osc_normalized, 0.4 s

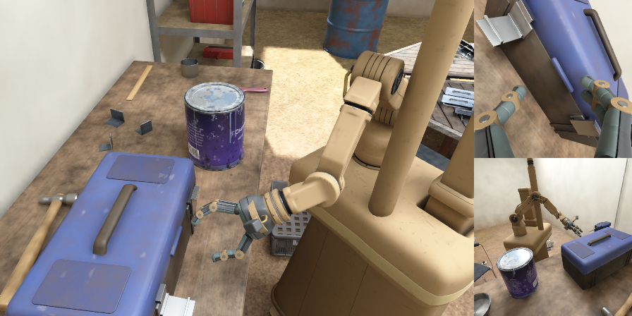R 65 503 153, 44 77 -46, 68 4 73, 64, tips 0 -39 122, 10 38 123, -10 40 123. Camera -313 736 690, 62 -48 -62, -61 -79 1

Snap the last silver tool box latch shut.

[-0.304, 0.245, -0.147, 0.245, -0.213, 0.287, -0.22, 0.000, 0.000, 0.000, 0.000, 0.000, 0.000, 0.000, 0.000, 0.000]
